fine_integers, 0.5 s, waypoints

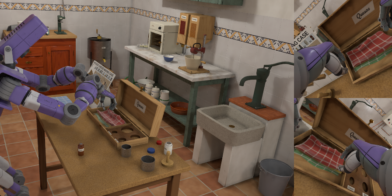R 632 -78 131, 0 0 -100, 100 -1 0, 26, tips 15 27 124, 21 67 126, 4 68 125, -13 68 122. L 622 116 131, 0 0 -100, -100 1 0, 26, tips 15 -26 124, 21 -67 125, 4 -67 125, -13 -68 121. Base. Camera -60 -1693 877, 48 80 -35, 87 -49 8
63246,-7839,13083,22300,22116,4,2587,1504,2661,12427,2087,6729,12584,390,6766,12535,-1286,6808,12209,62237,11586,13087,22094,-22283,-30,2646,1514,-2568,12392,2101,-6700,12519,401,-6727,12498,-1294,-6797,12119,0,0,0

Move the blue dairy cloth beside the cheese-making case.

63258,-7839,13088,22296,22109,-3,2593,1506,2579,12494,2089,6724,12585,375,6807,12507,-1284,6810,12206,62275,11601,13064,22090,-22281,-19,2688,1526,-2572,12393,2098,-6739,12481,404,-6724,12501,-1286,-6802,12188,-1234,4571,0
